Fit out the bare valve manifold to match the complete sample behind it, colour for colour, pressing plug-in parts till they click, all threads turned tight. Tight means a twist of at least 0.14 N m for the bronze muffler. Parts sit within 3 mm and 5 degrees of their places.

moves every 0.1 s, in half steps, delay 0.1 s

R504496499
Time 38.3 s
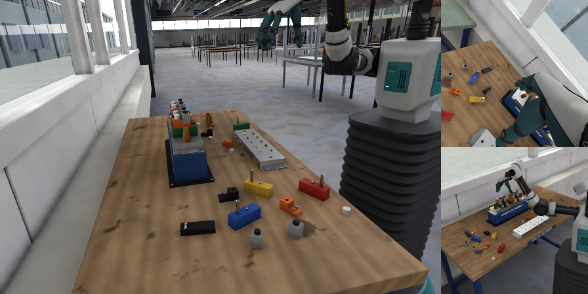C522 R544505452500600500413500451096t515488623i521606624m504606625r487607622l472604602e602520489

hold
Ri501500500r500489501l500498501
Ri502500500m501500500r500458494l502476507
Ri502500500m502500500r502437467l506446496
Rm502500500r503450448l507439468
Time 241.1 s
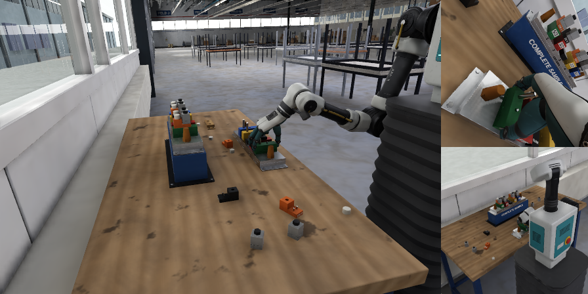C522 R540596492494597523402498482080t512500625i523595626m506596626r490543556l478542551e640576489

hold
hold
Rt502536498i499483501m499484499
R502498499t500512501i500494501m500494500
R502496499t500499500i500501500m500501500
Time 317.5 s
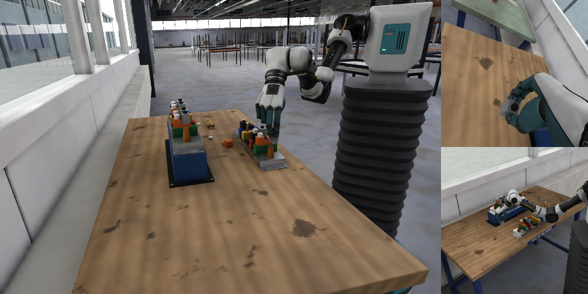C522 R538565446500600500464500407021t514528624i523564626m506565625r490543556l478541551e594550522

B462467517
B463468517
B463469517
B464470516
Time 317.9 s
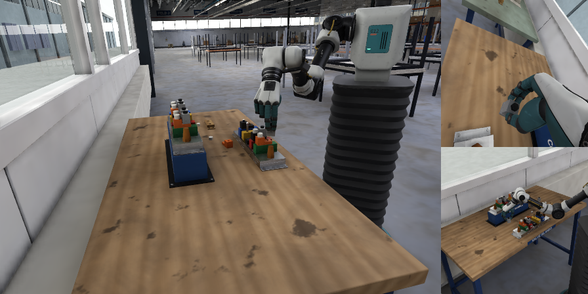C522 R539565461500600500469500405021t514528624i523564626m506565625r490543556l478541551e591550539

B466471515
B467472514
B468473514
B470474514
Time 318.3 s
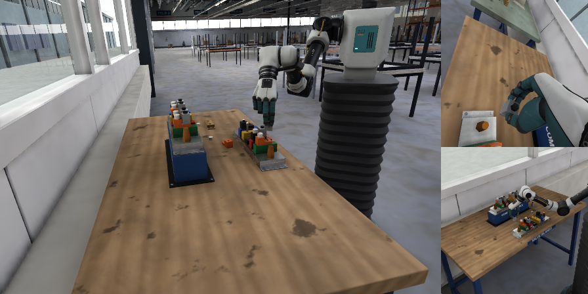C522 R539565473500600500474500404021t514528624i523564626m506565625r490543556l478541551e587550554

B471475513
B473477512
B475480511
B477481510
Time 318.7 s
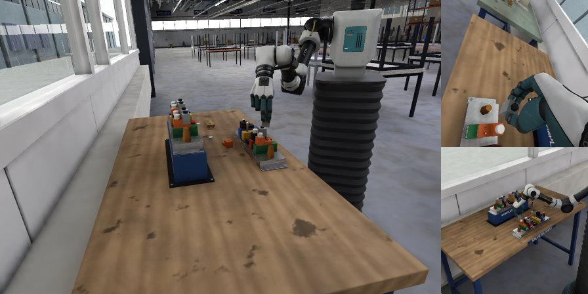C522 R538565484500600500477500403021t514528624i523564626m506565625r490543556l478541551e584550566

R504496499 B479482509
Rt505534486 B481483509
B483486508
B485488506
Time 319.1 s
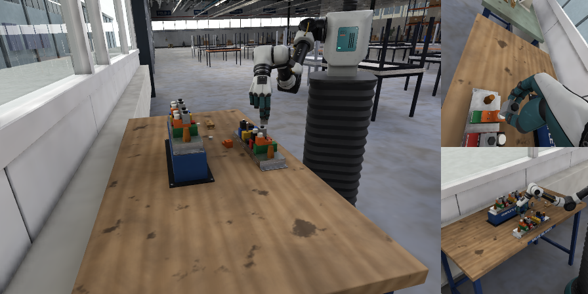C522 R538565491500600500480500402021t514528624i523564626m506565625r490543556l478541551e581550575

B487489505
B489491505
B491493504
B494495503
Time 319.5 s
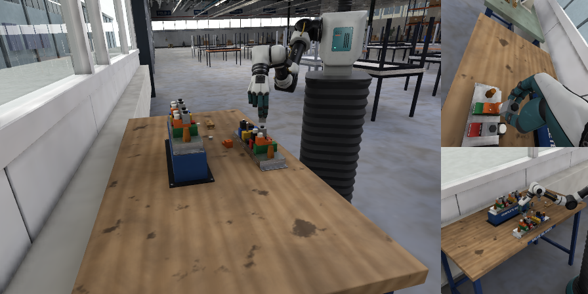C522 R537565496500600500482500402021t514528624i523564626m506565625r490543556l478541551e579550581

B496496502
hold
hold
hold
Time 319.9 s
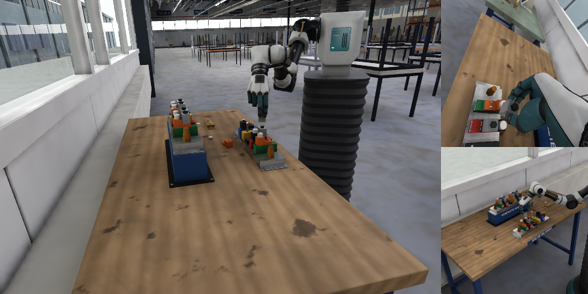C522 R537565498500600500482500402021t514528624i523564626m506565625r490543556l478541551e578550583

hold
hold
hold
R506502498500492500500
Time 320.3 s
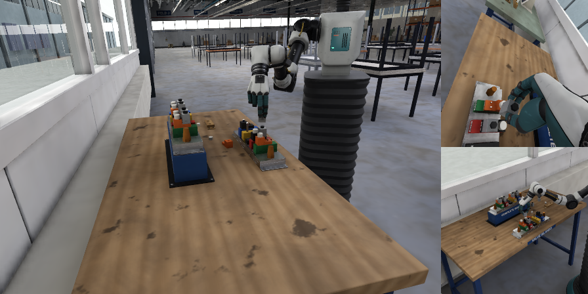C522 R537565498500600500482500402021t514528624i523564626m506565625r490543556l478541551e578550583

R510508493500482500500
R513516488500470500500
R517522485500464500500
R518528484500460500500
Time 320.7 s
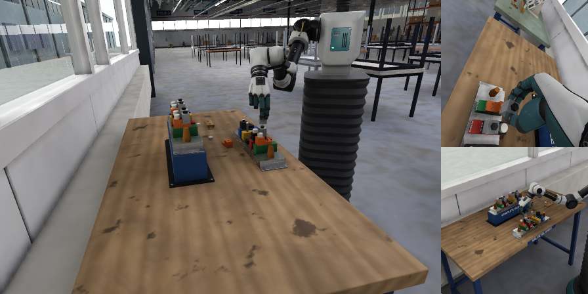C522 R538567496500600500493500400021t514528624i523564626m506565625r490543556l478541551e577549582

R517530485500462500500
R512530489498472501500
R509526496500484500500
R507516500500492500500
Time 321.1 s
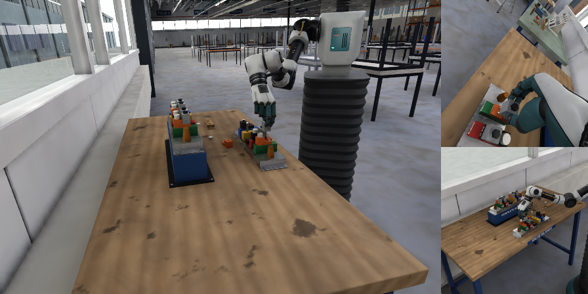C522 R541574493500600500518500402021t514528624i523564626m506565625r490543556l478541551e576547581

hold
hold
hold
R503504500498504497500
R504510499496506495500
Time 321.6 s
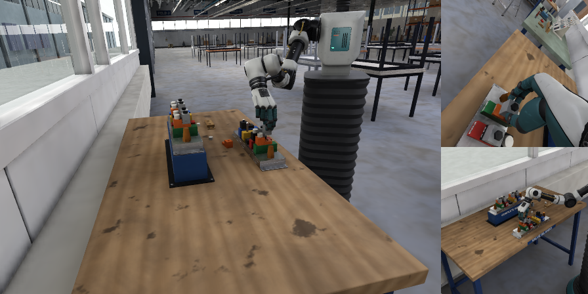C522 R542577493500600500522500402021t514528624i523564626m506565625r490543556l478541551e576546580

R503514500496506495500
R503512500
R501510502
R504508502
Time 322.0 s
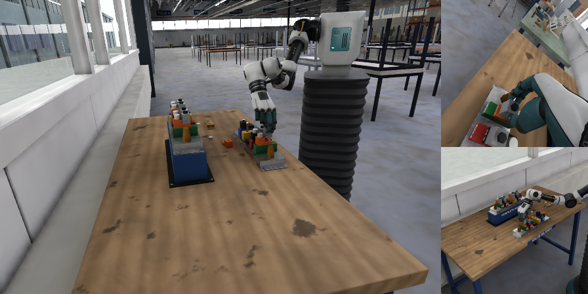C522 R542580493503600498518498402021t514528624i523564626m506565625r490543556l478541551e576548582

R504508502
R504510502
R503514500
R503518500
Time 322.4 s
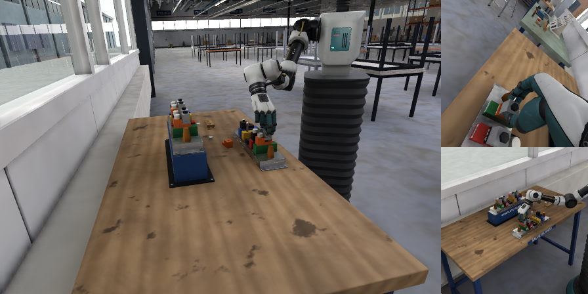C522 R542581493503600498518498402021t514528624i523564626m506564625r490543556l478541551e576548582

R504522502
R504526502
hold
hold
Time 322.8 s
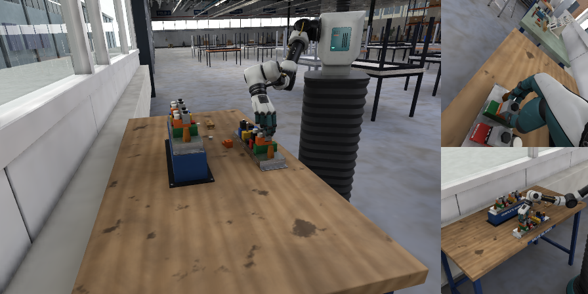C522 R542583493502600497518497402021t514528624i523564626m506564625r490543556l478541551e577548582

R502512503
R504508502
R504502502
R504498502
hold
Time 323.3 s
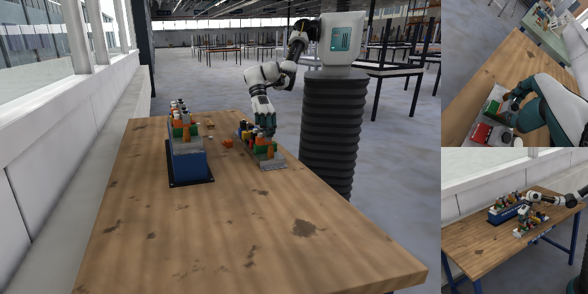C522 R542583493502600498518498402021t514528624i523564626m506564625r490543556l478541551e576548582

R504498502
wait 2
Rt502518495i499490497m500492497
R504496502t501500500i500499500m500499500
Rt500498500i500502500m500502500
R501494502t500497500i500504500m500504500
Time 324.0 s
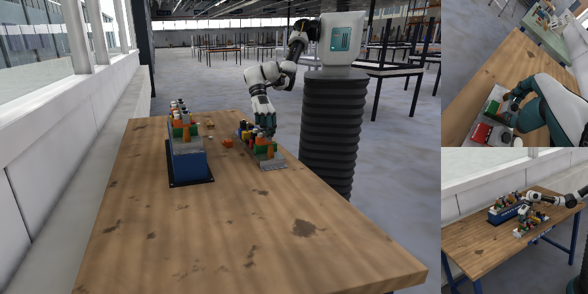C522 R542583493503600498518498402023t514526625i524564626m506565625r490543556l478541551e577549582

R501480504t500496500i500507500m500506500r500499502l500499501
R498462507t501497500i500506499m500505500r500497503l500499504
R484450519498498501500t501499500i500502499m500501500r500498506l500499503
R471452531498496501500r500499504l501499505
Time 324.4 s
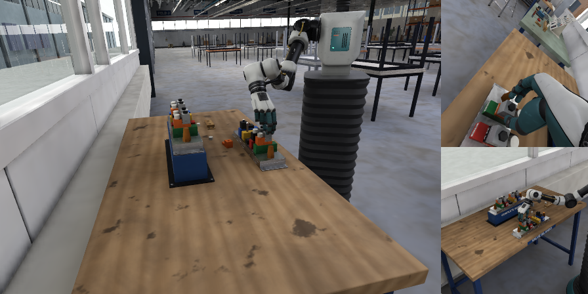C522 R541579493503600498518498402033t514523624i524571626m506571625r490541558l478540554e576548582

R467466537497494500500l501500503
R474482532r500500502l500500503
R487494519500496500500r500500502l500500502
R498496507r500500502
